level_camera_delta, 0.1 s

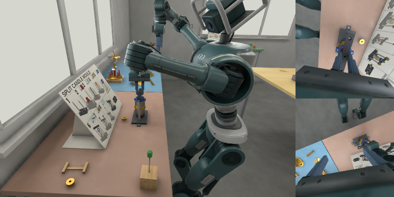R 69 166 1009, 1 100 0, -18 0 -98, 110. L -38 393 881, 1 100 0, -100 1 3, 19. Base. Camera 558, 1 44 90, 100 -2 0

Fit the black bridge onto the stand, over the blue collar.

R500500500 L500512500500500500491 B500500500
